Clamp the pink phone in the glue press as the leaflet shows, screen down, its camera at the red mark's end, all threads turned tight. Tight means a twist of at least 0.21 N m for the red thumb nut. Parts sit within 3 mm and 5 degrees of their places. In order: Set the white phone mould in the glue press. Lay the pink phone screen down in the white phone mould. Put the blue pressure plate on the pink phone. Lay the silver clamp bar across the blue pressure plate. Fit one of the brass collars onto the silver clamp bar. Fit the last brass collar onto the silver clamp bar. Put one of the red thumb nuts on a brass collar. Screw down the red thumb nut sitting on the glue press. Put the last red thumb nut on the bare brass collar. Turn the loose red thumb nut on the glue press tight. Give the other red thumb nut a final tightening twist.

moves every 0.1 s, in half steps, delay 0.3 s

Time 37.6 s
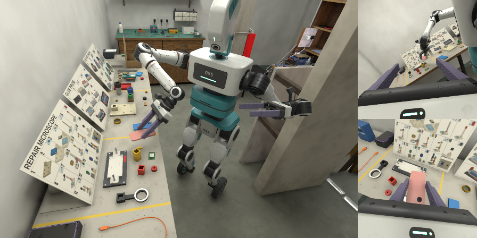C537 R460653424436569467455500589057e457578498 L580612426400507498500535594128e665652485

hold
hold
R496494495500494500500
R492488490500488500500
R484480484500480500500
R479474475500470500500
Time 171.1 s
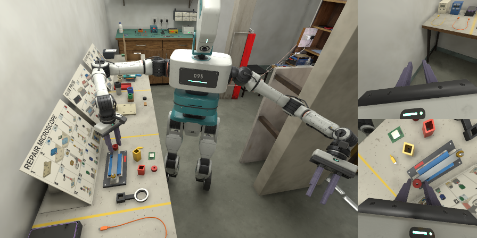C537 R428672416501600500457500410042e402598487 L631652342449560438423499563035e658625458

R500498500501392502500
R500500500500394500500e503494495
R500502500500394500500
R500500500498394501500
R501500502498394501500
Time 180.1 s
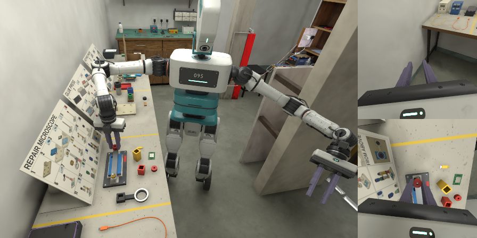C537 R428672416500600500599500485027e402599487 L631652342449560438422499563035e658625458

R500500500501606497500
R500500500500606500500
R499500498500606500500
R501500497500608500500
R501500497500608500500
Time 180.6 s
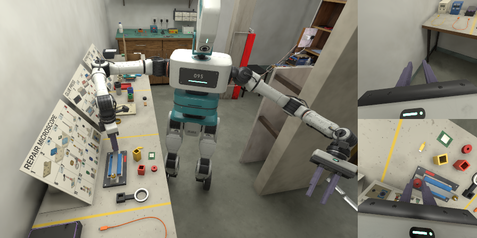C537 R428672416501600500538500408027e402598487 L631652342449560438422499563035e658625458

R501500497500606500500e501494497
R501500497500606500500
R501500497499606498500
R501500497499606498500
R501500496499606498500
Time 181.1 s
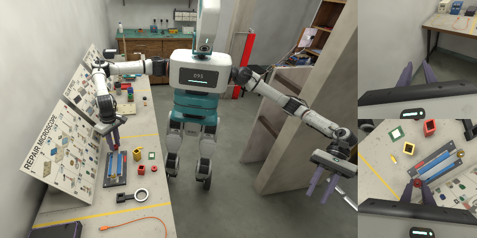C537 R428672417500600500441500420026e402598487 L631652342449560438423499563035e658625458

R501500496499606498500e501496497
R501498496499606498500
R499498496499608498500
R499498496499608498500
R499498496499606498500
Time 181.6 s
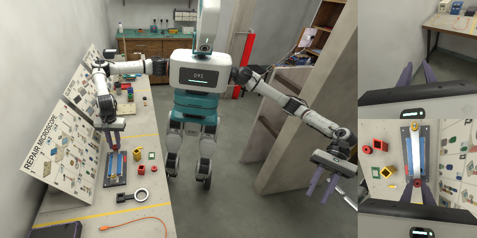C537 R428672417500600500400500509026e402598487 L631652342449560438422499563035e658625458

R499498496499606498500e503494495
R499498496499606498500
R497498497499608498500
R497498499499608498500
R497498499500606500500
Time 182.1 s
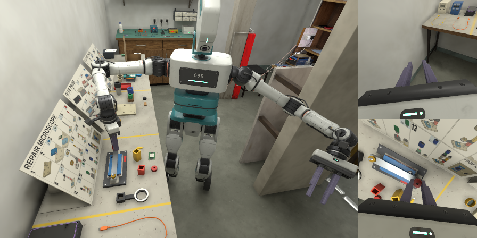C537 R429672417500600500456500590026e402598487 L631652342449560438422499563035e658625458

R497498499500606500500e501494497
R497498499502602499516
R497498499502570499500
R498498501500536500500
R500500500500514500500
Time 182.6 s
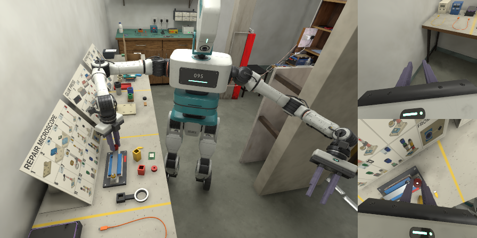C537 R429672416500600499554500584026e402598487 L631652342449560438422499563035e658625458

R500500500
hold
hold
hold
hold
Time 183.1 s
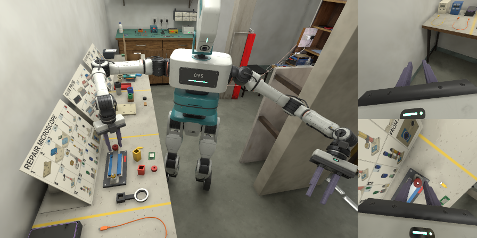C537 R428672416500600499580500560042e402598487 L631652342449560438422499563035e658625458

R500484500
R502464499500496500500
R510438497500474500500
R517416494500448500500
R522402491500428500500
R526398489502416499500e515462474
R530398488503408501500e519460468
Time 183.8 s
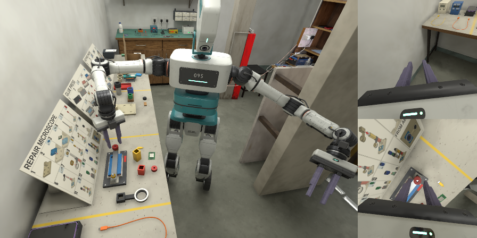C537 R429664416500600499575500566042e402596487 L631652342449560438423499563035e658625458

R534402487501406502500e522464465
R539414485500406500500e526464464
R544426481500404500500e529466461
R556446478500404500500e535460459
R567466472500404500500e539464458
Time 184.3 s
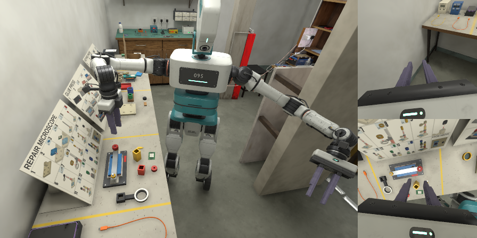C537 R437636413500600500504500600042e406586479 L631652342449560438422499563035e658625458

R574496467500404500500e541482451
R577524466500404500500e536504450
R570550471498406501500
R560568476497406499500
R548582480499404498500
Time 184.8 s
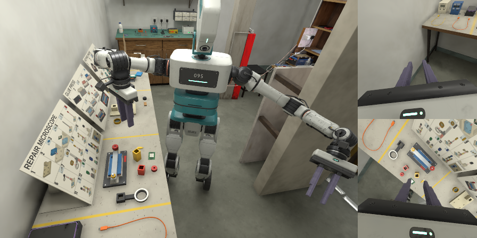C537 R454624406500600501422499563042e416577467 L631652342449560438422499563035e658625458

R539590483499404498500
R533598485500406500500
R530602488500408500500
R526602489499408498500
R523600488497410499500
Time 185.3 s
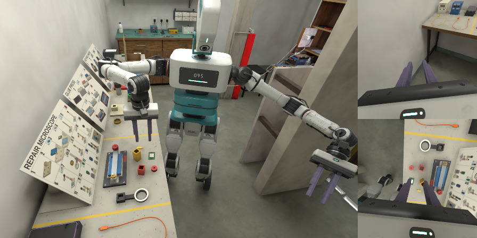C537 R469643400500600501403500475042e423587457 L631652342449560438422499563035e658625458

R523592488497422499500
R522578491499438498500
R517552494500464500500
R511530496
R506514498
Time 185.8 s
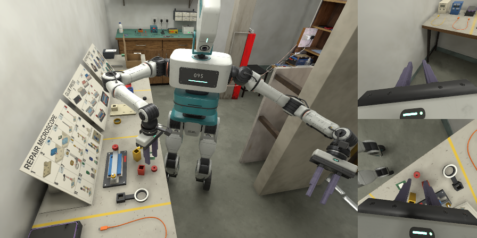C537 R477671397500600500455500411042e427600452 L631652342449560438422499563035e658625458

hold
hold
hold
hold
hold
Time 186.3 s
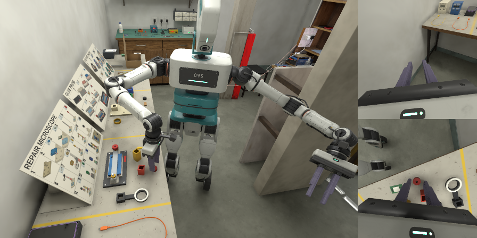C537 R480679396499600500469500405042e429604450 L631652342449560438423499563035e658625458

hold
R499510503
R497522503
R497528503
R496528501
R498522501
R500512500
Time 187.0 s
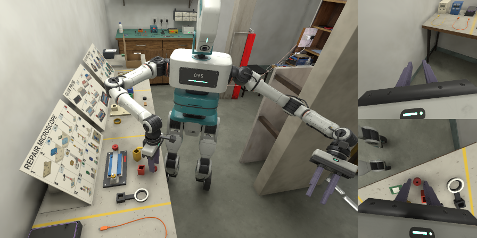C537 R479682396499600500469500405042e429605451 L631652342449560438423499563035e658625458

R500504500499500498500
hold
hold
hold
R501500502500500500460
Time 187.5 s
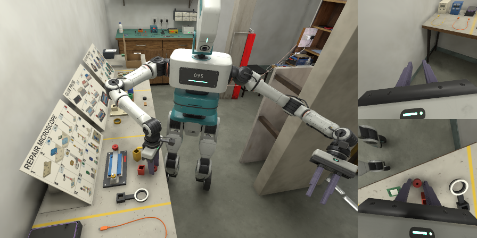C537 R479686396500600500469500405042e429607451 L631652342449560438423499563035e658625458

R501500502500500500460
R500500500500500500460
R499500498500500500460
hold
hold
R501492502
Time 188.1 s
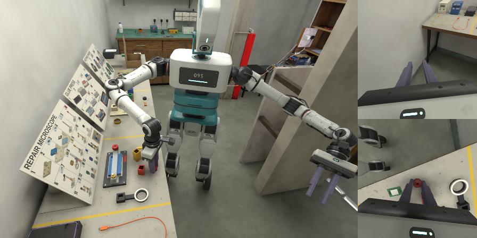C537 R479686396500600500469500405028e428607451 L631652342449560438422499563035e658625458

R501480502
R492460496500496500500
R480438490500486500500
R467426483500474500500
R453426480501464502500
R441434473501460502500
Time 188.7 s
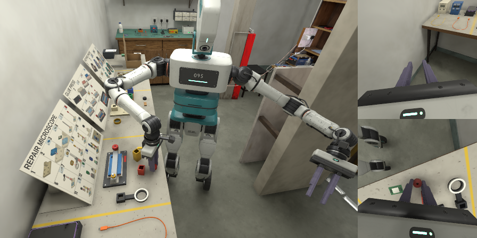C537 R478682396500600500470500404028e428605452 L631652342449560438423499563035e658625458

R431446470501458502500
R426458465500458500500
R420468463500458500500
R416482462501458502500
R416500462499456503500
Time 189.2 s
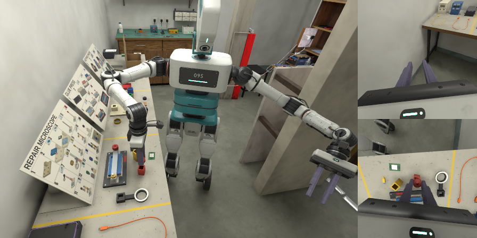C537 R464663390500600500504500400028e425597454 L631652342449560438422499563035e658625458

R424520466499458503500
R438536472499464503500
R460538480499474503500
R482532489498488501500
R495520497
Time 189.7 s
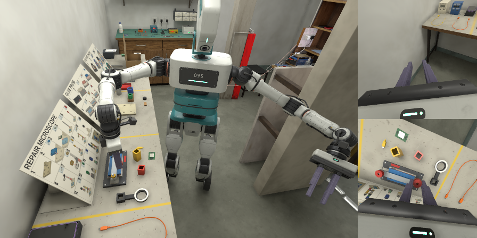C537 R442660380500600500543500410028e426597453 L631652342449560438422499563035e658625458

hold
hold
hold
hold
hold
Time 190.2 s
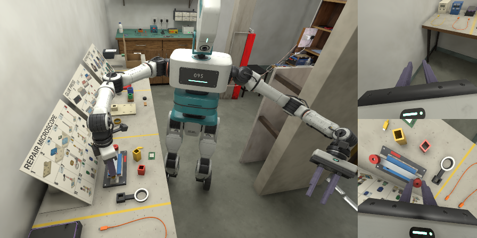C537 R437667377500600500553500415028e427600452 L631652342449560438422499563035e658625458

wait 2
R501508497
R501514496
R501516497
R500512500
R500510500
R500508500
hold
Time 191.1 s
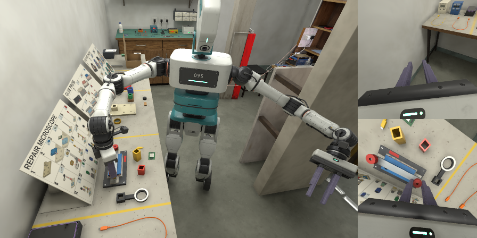C537 R437670376500600500553500415028e428601451 L631652342449560438422499563035e658625458

R500510500
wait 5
R496508499
hold
R493508498502500499500
R497500499
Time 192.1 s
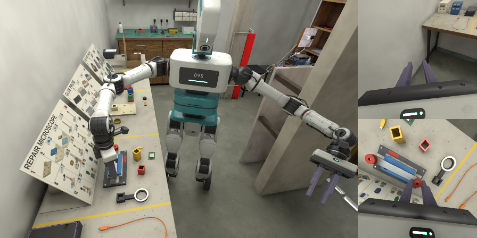C537 R437670376500600499553500415028e428601451 L631652342449560438423499563035e658625458

hold
R499498496
R501498496
R503498497
R504498499
hold
R503498501
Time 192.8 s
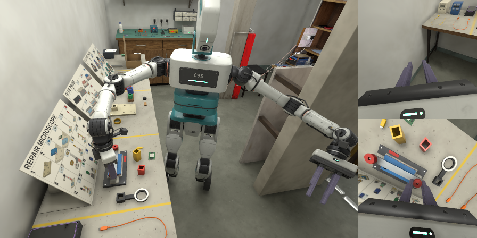C537 R436671376501600501553500415028e429602450 L631652342449560438423499563035e658625458

R501498502
hold
R498498501
hold
R497498499
R499498498
hold
R500498500
hold
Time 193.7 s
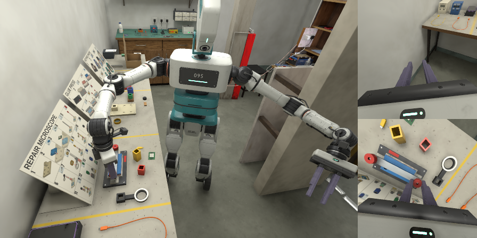C537 R436671376500600501553500415028e428602451 L631652342449560438422499563035e658625458

hold
hold
R500500500
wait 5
R500500500500544500500
R500500500500588500500
R500500500500602500500
R499500498500604500500
R501500497501604502500
R501500497501604502500
